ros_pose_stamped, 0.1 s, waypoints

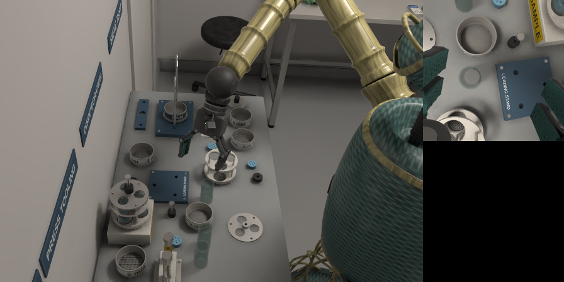R 554 127 958, 0 41 -91, 100 4 2, 100. Camera 187 951 1868, 28 -68 -68, -90 -44 7
pose: {position: {x: 0.5535, y: 0.1269, z: 0.9581}, orientation: {x: -0.675, y: -0.707, z: -0.153, w: 0.145}}
gripper: {position: 0.1001}

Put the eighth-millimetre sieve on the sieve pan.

pose: {position: {x: 0.5232, y: 0.1728, z: 0.9133}, orientation: {x: -0.611, y: -0.765, z: -0.125, w: 0.158}}
